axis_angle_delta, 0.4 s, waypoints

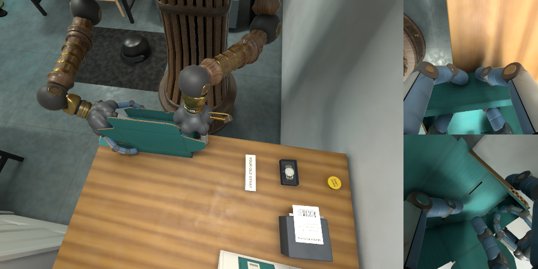R 622 -83 837, -1 75 -67, 0 67 75, 26, tips 0 -31 175, 84 -1 180, 0 15 179, -79 2 178. L 608 130 833, 14 -5 -99, 70 71 6, 31, tips 0 24 179, 20 0 171, 0 -27 171, -21 -1 171. Base. Camera 881 235 1531, -38 -10 -92, -17 98 -4

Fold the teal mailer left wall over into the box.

right position: -0.1 0.3 -0.8; rotation: 0.89 0.21 -0.41 0.9; gripper: 4.9; thumb: 0.0 -2.5 0.8; index: -0.6 0.6 -0.1; middle: 0.0 0.1 0.0; ring: 0.6 0.0 0.0
left position: 0.0 0.0 -0.1; rotation: -0.10 -0.97 -0.23 0.2; gripper: 4.5; thumb: 0.0 0.1 0.0; index: 1.1 0.1 0.5; middle: 0.2 -1.3 0.6; ring: -1.9 0.3 0.7
base: 0.0 0.0 0.0
